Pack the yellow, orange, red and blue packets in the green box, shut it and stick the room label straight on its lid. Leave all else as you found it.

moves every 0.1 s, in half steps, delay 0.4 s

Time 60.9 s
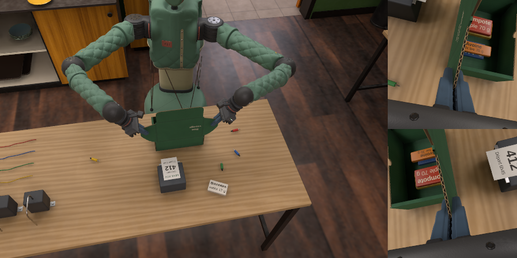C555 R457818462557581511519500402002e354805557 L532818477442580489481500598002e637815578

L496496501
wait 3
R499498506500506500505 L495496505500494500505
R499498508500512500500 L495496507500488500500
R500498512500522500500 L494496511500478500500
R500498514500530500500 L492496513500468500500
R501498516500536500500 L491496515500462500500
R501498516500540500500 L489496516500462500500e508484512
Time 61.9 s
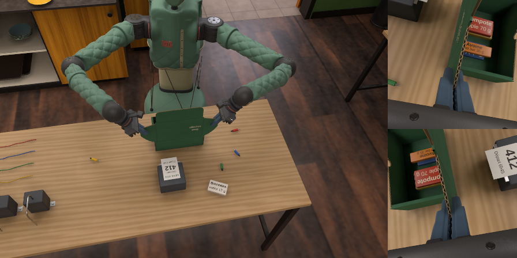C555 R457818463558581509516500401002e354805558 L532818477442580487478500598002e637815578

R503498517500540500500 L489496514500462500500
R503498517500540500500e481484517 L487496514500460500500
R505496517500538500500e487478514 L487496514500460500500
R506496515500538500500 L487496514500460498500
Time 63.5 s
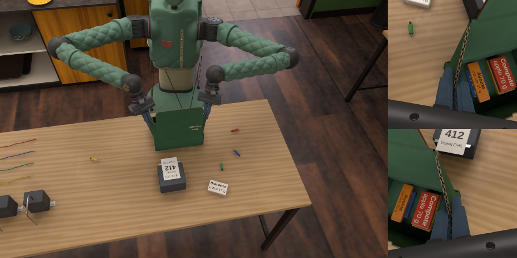C555 R461818473535581452419500441002e339787573 L524818485485580442403500525003e638801582

R515498505500538500500 L484496501500462500500
R513498506498538500500 L483498503498464500500
R508504514486526498500 L484502511486474500500
R502510523474514496500 L488510520474486498500
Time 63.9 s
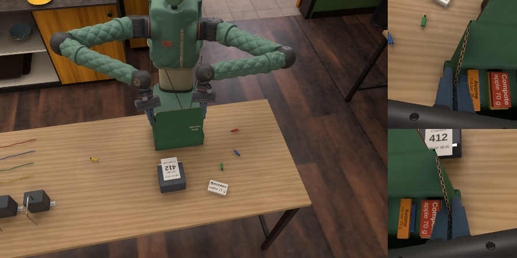C555 R463818474520581445406500466003e344779572 L522818485502581441400500497003e631795577

R497516530467506492500e476516510 L489514527466494494500e504508501
R495518530463500494500 L491516529463498494500e510508504
R493520527463498494500 L493518527461502493500
R494524523463496494500 L496522526463504492500
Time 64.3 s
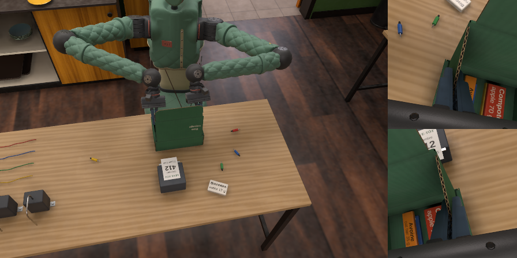C555 R465819476508576436401500488003e350774571 L519818486516576437404499474003e624791572

R496526522462496496500 L496524522463504492500
R494526521462496496500 L496524522461504489500
R495526519464494496500e481554495 L499524518465504490500
R495524517466494498500 L499522516467506490500
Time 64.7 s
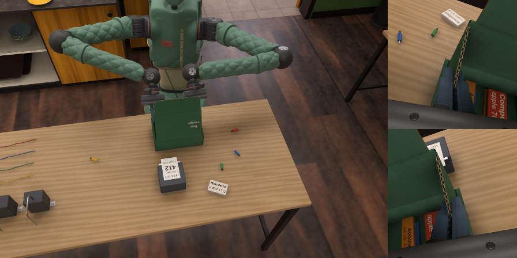C555 R464822481511556418401503489003e343777574 L517822492520556420404497474003e626792573

R498518514474496500500 L500516514475504492500e499518494
R499510508484496499500 L498510510485502495500
R499504506
L497498504498502498500
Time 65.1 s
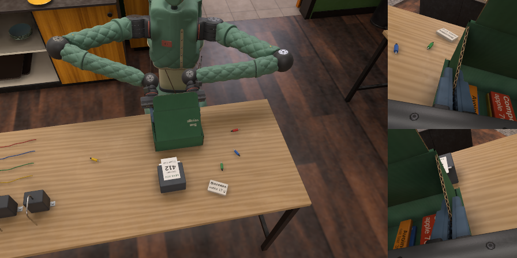C555 R463828485516531406401502484003e337788574 L517828495521531407403497478003e628797573

R501498504500500500500
hold
L500496502500500500516
hold
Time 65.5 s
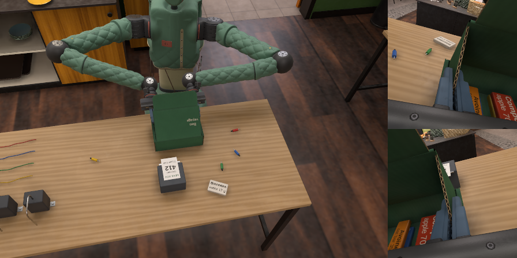C555 R462830486517521404402501482002e334794574 L517830497520521404402498479003e628800573

hold
hold
L499498504
L497496516
L497490530
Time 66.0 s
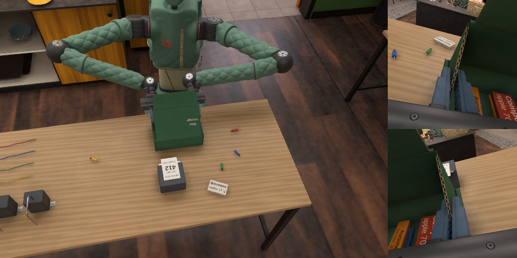C555 R462830487517521404402501482002e334794574 L517830497520521404402498480018e628800573

L499480553502504500500e512492512
L507470568506512499494e529488531
L526462559510520500500e564490564
L544458542514528500500e590498592
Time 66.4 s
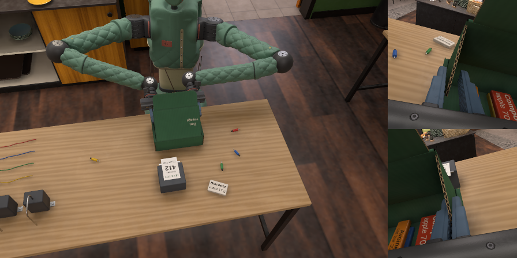C555 R463830487517521404402501482002e334794574 L516830499520521404402499480019e628800573

L550456531518532499500
L544454526519534497496
L530450517519534497500
L515446507519534497500
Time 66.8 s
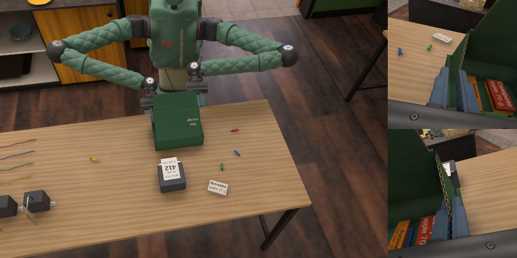C555 R463830487518521404402501482002e334794574 L520824511509526404400500490013e636797581

L499444496519532495500e520484540
L488442490517532493497e505474521
L480440486517532493500e495472505
L480440486519532493500e490474496
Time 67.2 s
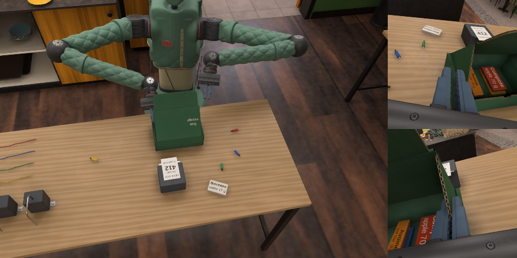C555 R463830487517521404402501482002e334794574 L528814515487539409401501515007e653797602

L472444485519532493500e479472480
L459452481517532493500e470472464
L436466473515530492500e448468438
L414480467514526492500e432468421
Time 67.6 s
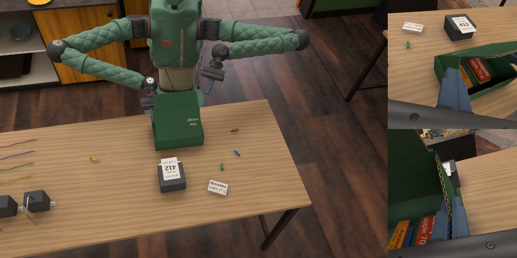C555 R463830487518521404402501482002e334794574 L526803512469552420407502538000e656792609

L401492463512524492500e422472412
L402502467510520491500e421478416
L418512482507516493500e434486432
L439518502505510495500
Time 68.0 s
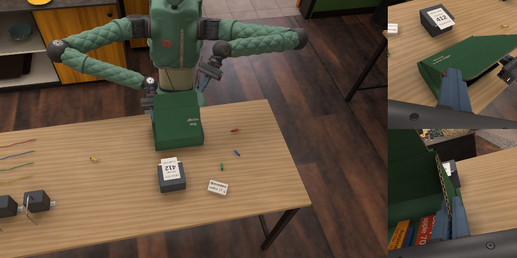C555 R463830487517521404402501482002e334794574 L515794507455563437418500558000e650785603

L466522521502506498500
L484528532
L494534535
L495536532
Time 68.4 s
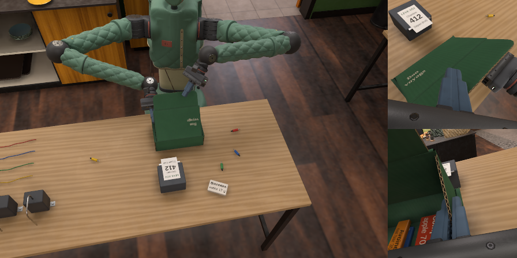C555 R463830487518521404402501482002e334794574 L497796501451570448427500568000e635779588

L496542526
L497546520e503516494
L498542512
L499532506
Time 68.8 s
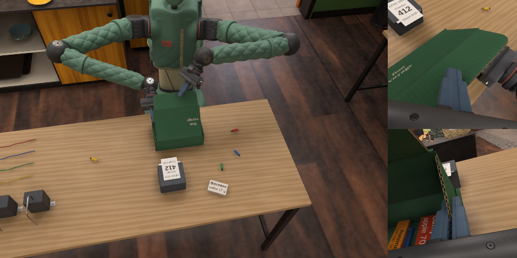C555 R463831487518520404402501482003e334795574 L493802506450570449428500569000e634780586

L502514498504502501500
L505494495510506504508
L510472488515512505500
L516456478521516508510
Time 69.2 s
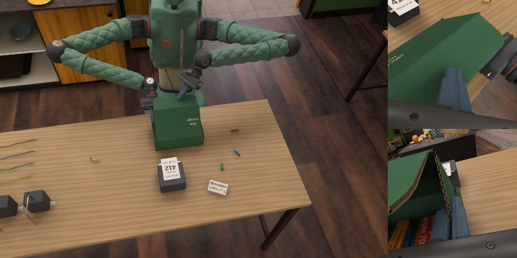C555 R463831487518521404402501482003e334794574 L492811509450570449428500570000e635783586

L517450472525518510500
L515454470529520511514
L509476461529522511500
L504502452528522513516
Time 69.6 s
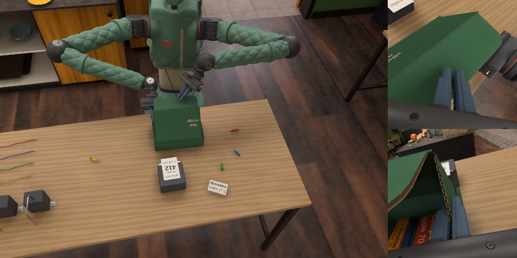C555 R463831487517522404401500483003e335794574 L494808508445572458433492574010e636785586

L500526443526520513500
L496538439526520513516e451554441
L496542439529522511500
L496542439529522511517
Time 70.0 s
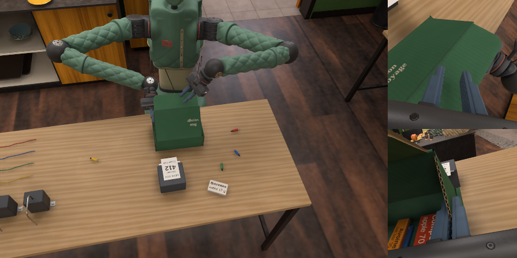C555 R463830487517521404402500482003e335794574 L497802500435574482446471579034e634790581

L496540439527520511500
R500496502 L498542439527520511516
L498540439526520513500
L498542441526520513511
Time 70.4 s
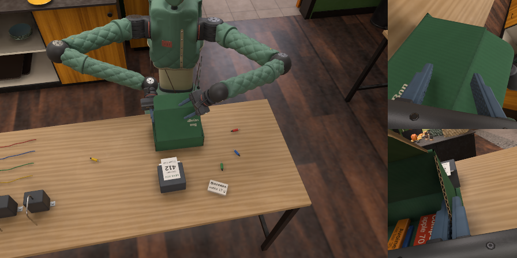C555 R463831487517522404402500482003e334794574 L497810486427568508462451578066e625801570

L497544459527518511500
L494542487523514508500e437540463
L493540515515508505500
L492530533508502501500
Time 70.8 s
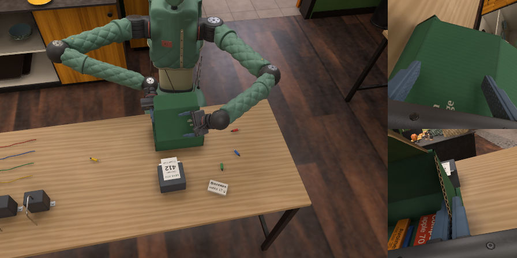C555 R463831487517522404402500482003e335794574 L497819473425558532478433571099e612811558

L496522536504500501500
L497516530504500501500
L497510516
hold
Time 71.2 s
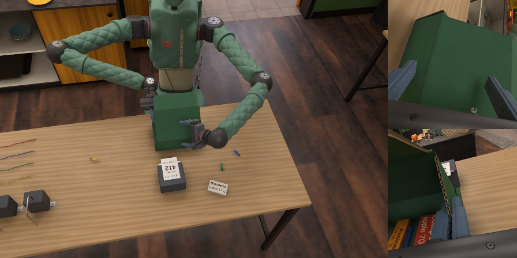C555 R463831486517521404402500482003e335794574 L496829471425548546488422562100e603819552

hold
hold
R500496502498500498516
hold
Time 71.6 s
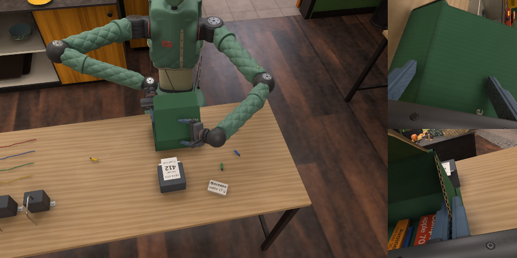C555 R463831487517522404402500482002e334794574 L495832475425547547488421560101e606823554

hold
hold
R499496504
R497494516
R494490534e491498507
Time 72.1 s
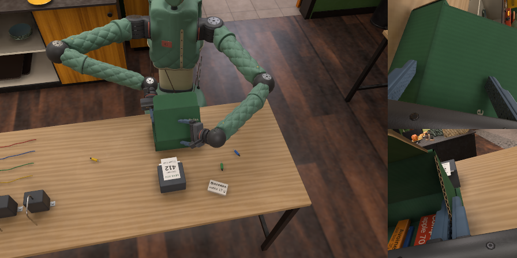C555 R463831487518521404402501482004e334794574 L495832475425547547488421560101e606823554

R480482557506496503500e477490527
R466472571511494504495e453480551
R449466562521488506500e441472573
R442464545529484509500e439466585
